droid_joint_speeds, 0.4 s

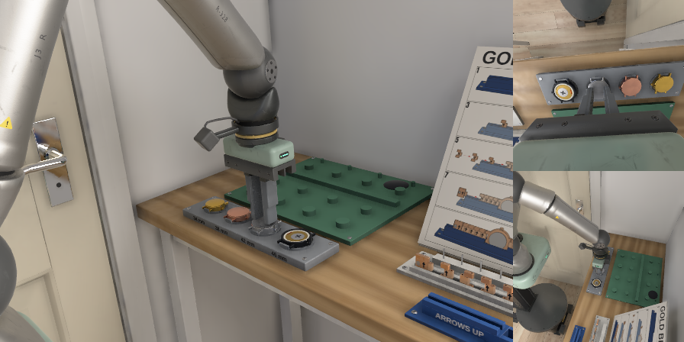R joints 9 22 19 116 -10 44 15, 482 50 34, 0 0 -100, 0 100 0, 19. Torso joints 487. Camera -36 -548 404, 61 71 -35, 73 -67 -9

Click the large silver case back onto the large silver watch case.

[-0.01, 0.04, -0.01, 0.01, -0.02, -0.05, 0.02, 0.83, 0.000]
